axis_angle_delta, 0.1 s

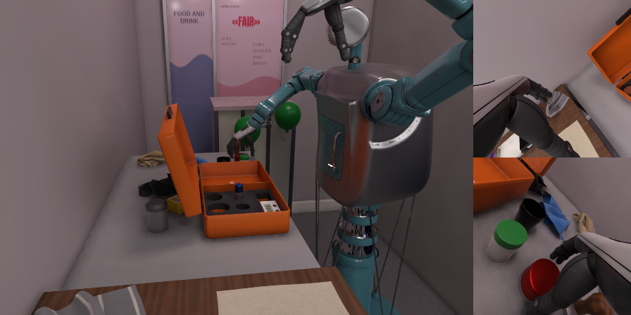R 378 -410 849, -1 -1 -100, 100 -2 -1, 82, tips 15 -1 125, 21 94 126, 4 96 126. L 372 428 1315, 0 0 -100, -100 0 0, 96, tips 15 12 123, 21 -106 124, 4 -106 125. Base. Camera 626 1099 1340, -14 -94 -31, -99 15 0

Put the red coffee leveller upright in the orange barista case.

right position: 0.0 0.0 -0.9; gripper: 7.2; thumb: 0.0 0.4 0.0; index: 0.0 -0.3 0.0; middle: 0.1 -0.1 0.0
base: 0.0 0.0 0.0
